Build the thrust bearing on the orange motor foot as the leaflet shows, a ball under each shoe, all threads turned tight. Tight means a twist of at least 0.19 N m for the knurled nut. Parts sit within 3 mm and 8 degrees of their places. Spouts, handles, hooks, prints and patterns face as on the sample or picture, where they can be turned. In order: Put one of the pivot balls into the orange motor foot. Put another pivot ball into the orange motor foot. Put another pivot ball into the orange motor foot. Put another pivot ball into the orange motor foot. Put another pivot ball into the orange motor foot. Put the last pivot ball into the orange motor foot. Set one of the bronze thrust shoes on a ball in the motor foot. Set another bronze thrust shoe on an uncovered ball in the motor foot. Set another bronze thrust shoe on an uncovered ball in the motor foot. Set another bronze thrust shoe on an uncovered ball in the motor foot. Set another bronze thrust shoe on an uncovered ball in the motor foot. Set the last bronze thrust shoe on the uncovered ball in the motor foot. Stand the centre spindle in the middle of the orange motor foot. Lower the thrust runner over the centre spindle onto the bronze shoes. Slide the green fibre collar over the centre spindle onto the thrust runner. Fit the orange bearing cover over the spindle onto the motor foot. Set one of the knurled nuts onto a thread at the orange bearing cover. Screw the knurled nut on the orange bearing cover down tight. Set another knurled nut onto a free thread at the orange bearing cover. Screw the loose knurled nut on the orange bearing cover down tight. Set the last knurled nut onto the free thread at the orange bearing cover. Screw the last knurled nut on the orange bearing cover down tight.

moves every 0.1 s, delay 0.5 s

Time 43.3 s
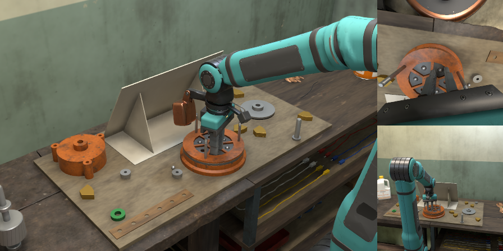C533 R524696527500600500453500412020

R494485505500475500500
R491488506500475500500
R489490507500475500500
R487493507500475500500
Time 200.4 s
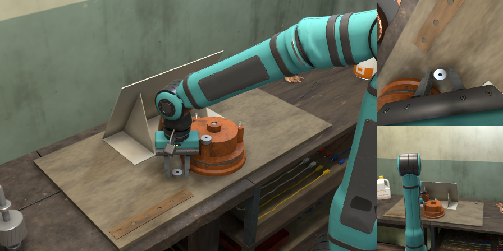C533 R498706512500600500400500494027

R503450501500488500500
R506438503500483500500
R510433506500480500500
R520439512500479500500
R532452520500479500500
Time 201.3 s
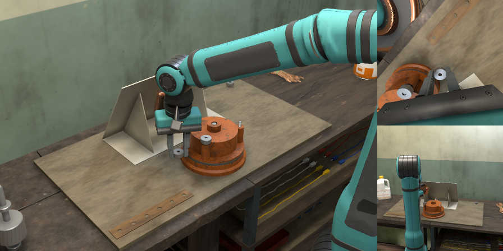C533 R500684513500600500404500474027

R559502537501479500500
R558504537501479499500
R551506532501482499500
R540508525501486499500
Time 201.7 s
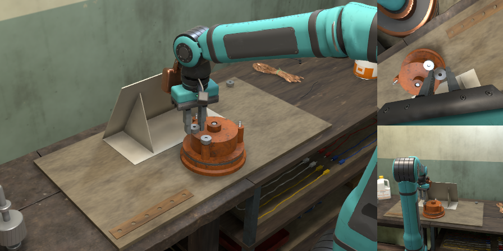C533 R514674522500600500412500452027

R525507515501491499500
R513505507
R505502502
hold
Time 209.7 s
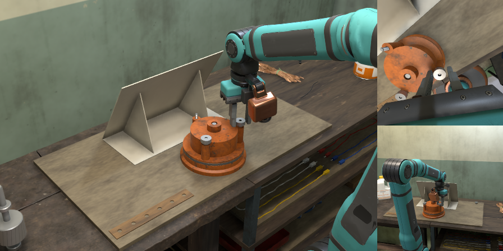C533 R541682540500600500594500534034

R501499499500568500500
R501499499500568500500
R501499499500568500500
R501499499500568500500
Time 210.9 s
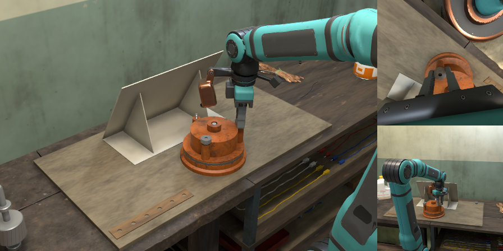C533 R541682540499600500480500402027

R500499500500568500500
R500499500500568500500
R501499500500568500500
R501499500500568500500
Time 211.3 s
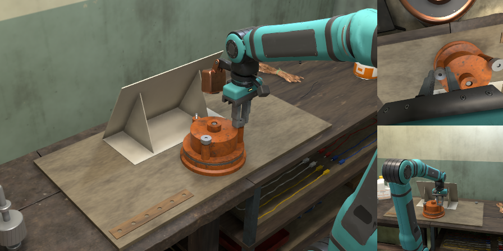C533 R541682540500600500417500444027

R501499500500568500500
R501499500500568500500
R501499500500568500500
R501499500500568500500
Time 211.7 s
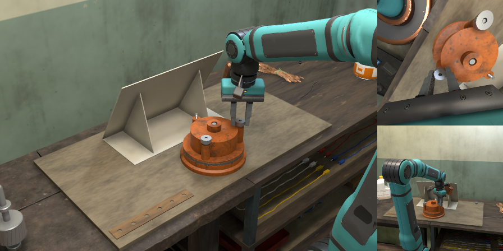C533 R541682540500600500402500519027

R501499500500568500500
R501499500500568500500
R501499500500568500500
R501499500500568500500
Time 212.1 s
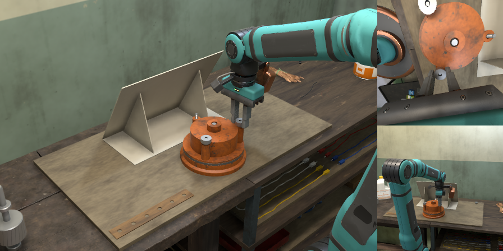C533 R541682540500600500443500582027

R501499500500557500500
R501499500500536500500
hold
hold
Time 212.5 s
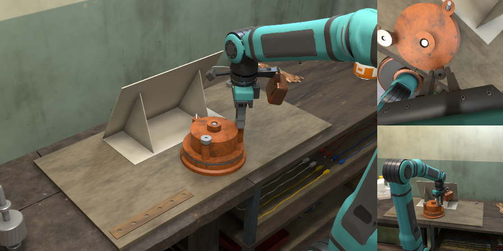C533 R541682540500600500518500598027

hold
hold
R501499500500477500510
R501499500500453500509
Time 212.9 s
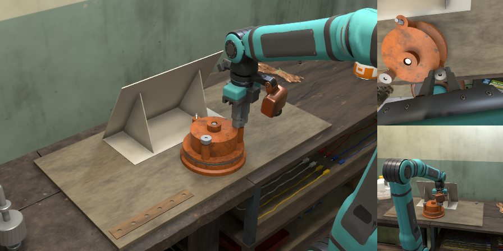C533 R541682540500600500570500572027

R501499500500434500500
R501499499500428500500
R500499499500427500500
R500499499500427500500
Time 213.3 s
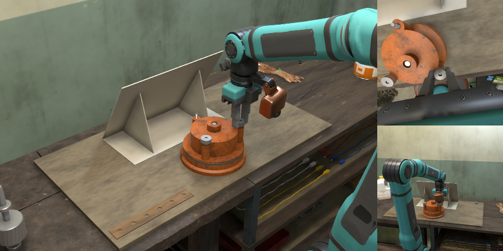C533 R541682540500600500571500571029

R500499499500427500500
R500499499501427500500
R500499499501427501500
R501499499500427501500
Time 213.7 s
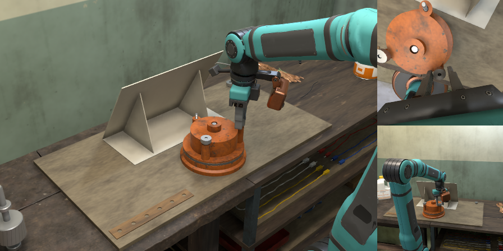C533 R541682540500600500508500600036

R501499499500427500500
R501499499500428500500
R500499499500428500500
R500499499500427501500
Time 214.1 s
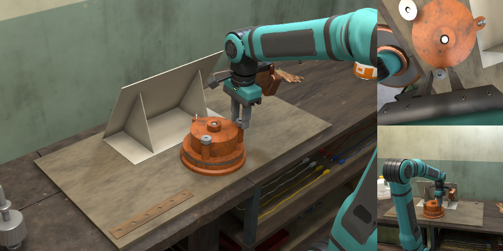C533 R541682540501600500431500573036

R501499500500427501500
R501499499500427501500
R501499499500427500500
R501499499500427500500
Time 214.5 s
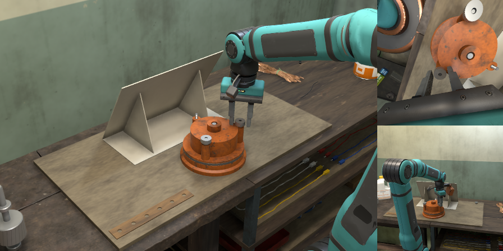C533 R541682540500600500400500498036

R501499500500427500500
R501499500500427500500
R501499500500427500500
R500499499500427500500
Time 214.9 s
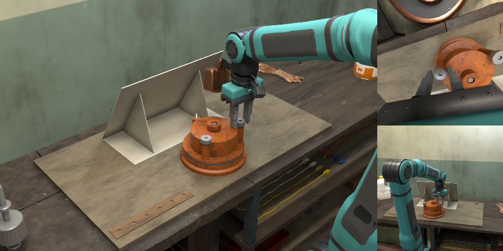C533 R541682540500600500435500424036

R500499499500428500500
R500499499500428500500
R501499500500427500500
R501499500500427500500
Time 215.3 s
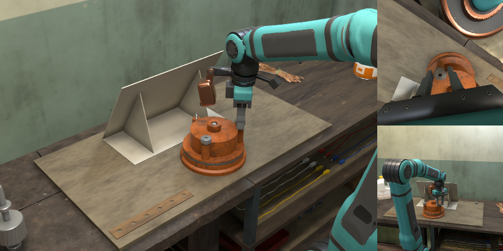C533 R541682540500600500512500401036

R501499500500427500500
R500499500500431499500
R500499499500450499500
hold
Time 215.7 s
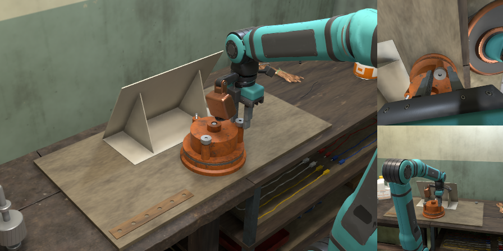C533 R541682540500600500582500442036

hold
hold
R501499500500500500500
hold
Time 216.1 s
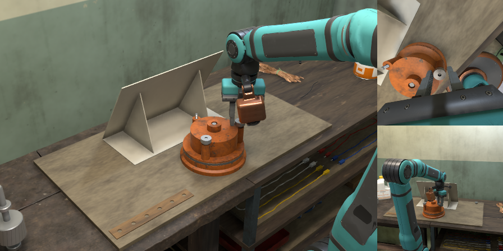C533 R541682540500600500598500520036

hold
hold
R500499499500523500483
R500499499500547500500
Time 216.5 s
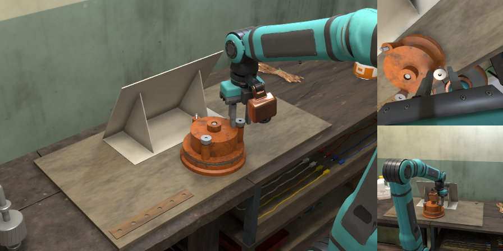C533 R541682540501600500594499534036

R500499499500566500500
R501499499500572500500
R501499499500573500500
R501499499500573500500
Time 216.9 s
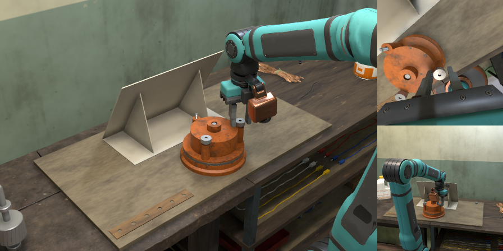C533 R541682540501600500595500531030

R501499499500573500490
R501499499500573500500
R501499499500573500500
R500499499500573500500
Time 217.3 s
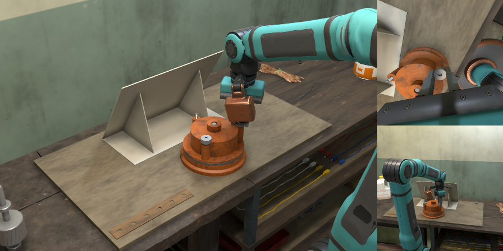C533 R541682540500600499589500455027

R500499499500573500500
R500499499500573500500
R500499500500573500500
R500499500500572500500
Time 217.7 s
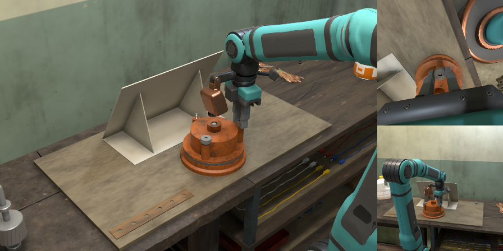C533 R541682540500600499527500404027

R500499500500572500500
R500499500500573500500
R500499500500573500500
R500499500500573500500
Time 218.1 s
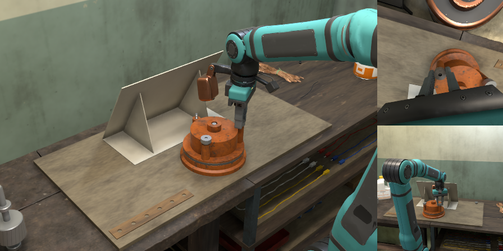C533 R541682540500600500446500416027

R500499500500573500500
R501499500500573500500
R501499500500573500500
R501499500500573500500
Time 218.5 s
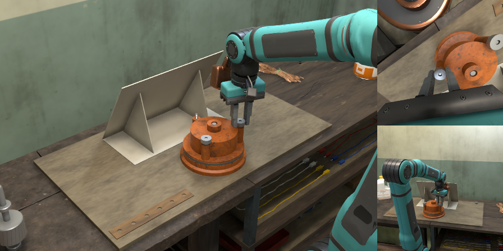C533 R541682540500600500401500483027

R501499500500573500500
R501499500500573500500
R501499500500573500500
R501499500500573500500
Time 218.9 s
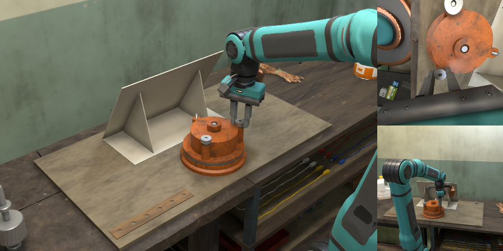C533 R541682540500600501421499562027

R501499500500573500500
R502499500500569500500
R502499500500549500500
R502499500500527500500
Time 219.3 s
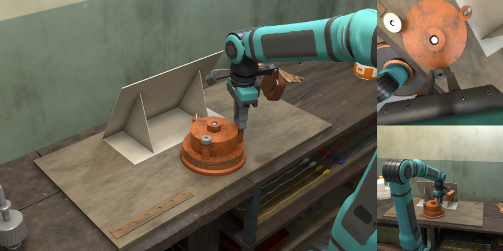C533 R541682540500600501493499600027

hold
hold
hold
hold
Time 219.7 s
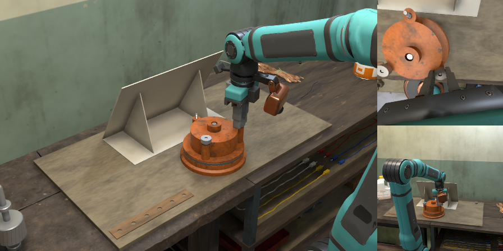C533 R541682540501600500565499576027

R501499500500477500510
R501499500500454500509
R501499500500434500500
R500499499500428500500
R500499499500428500500
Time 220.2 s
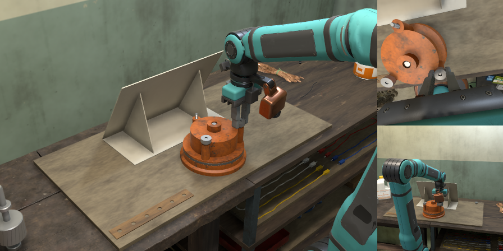C533 R541682540501600500571499570027

R500499499500428500500
R500499499500428500500
R500499499500428500500
R500499499500428500500
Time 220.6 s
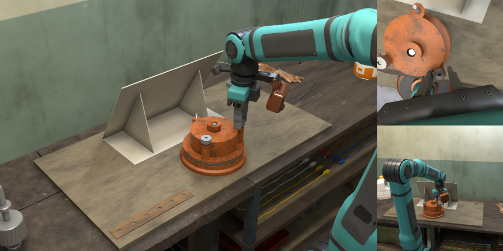C533 R541682540500600500519500598036

R501499499500428500500
R501499499500428501500
R501499499500428501500
R501499499500428501500
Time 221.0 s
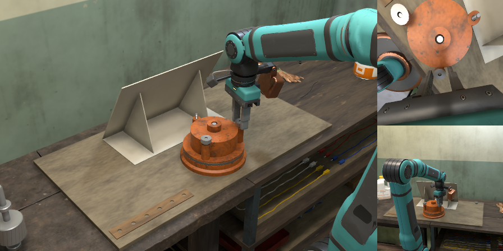C533 R541682540500600500441500580036

R500499499501428500500
R500499499501428500500
R501499499500428500500
R501499499500428500500
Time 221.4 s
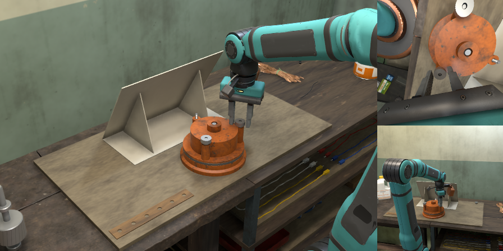C533 R541682540500600500401500511036

R501499500499428500500
R501499500500428501500
R501499500499428500500
R501499499500428500500
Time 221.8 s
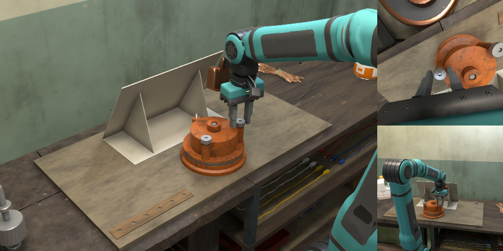C533 R541682540500600500425500434036

R500499499500427500500
R500499499500427500500
R501499500500428500500
R501499500500428500500
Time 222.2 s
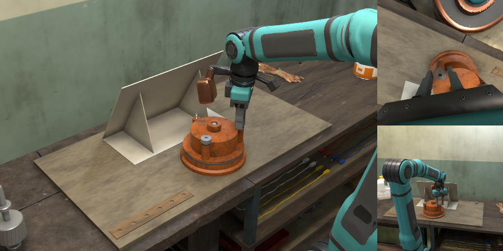C533 R541682540500600500497500400036

R501499500500432500500
R500499500500451500500
R500499499500473500500
hold
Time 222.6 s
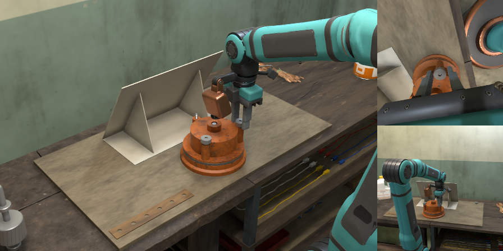C533 R541682540500600500572500431036

hold
hold
hold
R501499500500522500483
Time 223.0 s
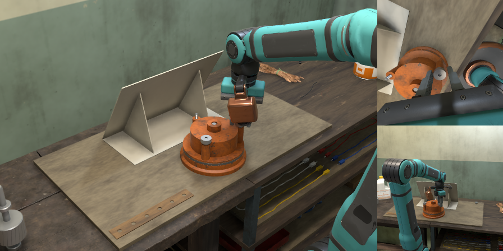C533 R541682540500600500599500486036

R501499500500543500500
R501499499500561500500
R501499499500566500500
R501499499500567500500
R501499499499567500500
